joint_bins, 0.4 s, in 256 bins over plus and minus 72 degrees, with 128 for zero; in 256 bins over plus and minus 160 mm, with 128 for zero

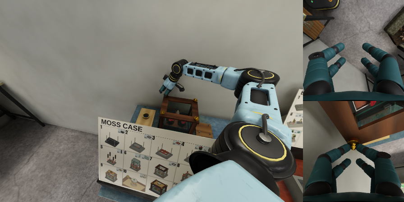R joints 88 82 -97 88 93 -60 -99, 512 -480 217, 33 8 -94, -25 97 -1, 10, tips 19 -13 131, 19 13 131, -19 13 131, -19 -14 131. L joints 123 76 -121 103 -83 89 109, 443 393 297, 1 0 -100, 10 100 0, 36, tips 19 26 131, 19 -26 131, -19 -26 131, -19 26 131. Torso joints 794. Base. Head -39 44. Camera 116 -51 698, 56 -45 -70, -62 -78 0

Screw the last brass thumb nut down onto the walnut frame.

127 120 127 131 100 114 223 28 128 126 128 128 131 128 128 124 128 128 132 128 128 127 128 127 128 128 128 81 128 128 128 128 128 128 128 128 128 128 128 128 128 128 128 128 128 128
